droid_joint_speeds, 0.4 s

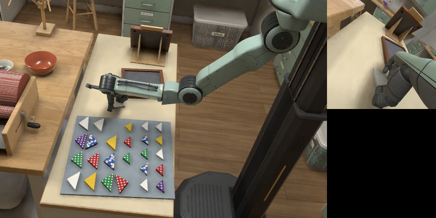R joints 4 33 57 -36 -98 101, 650 -168 13, 0 0 -100, -31 -95 0, 28, tips 22 24 129, 22 89 131, 8 52 89, -13 49 80. Torso joints 671. Base. Camera 514 1056 1169, -6 -73 -68, -99 -4 13

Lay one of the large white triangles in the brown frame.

[0.01, 0.01, -0.07, 0.02, 0.05, 0.04, 0.76, 0.000, 0.000, 0.000, 0.000, 0.000, 0.000, 0.000, 0.000, 0.000, 0.000, 0.000, 0.000, 0.000, 0.000, 0.000, 0.000]
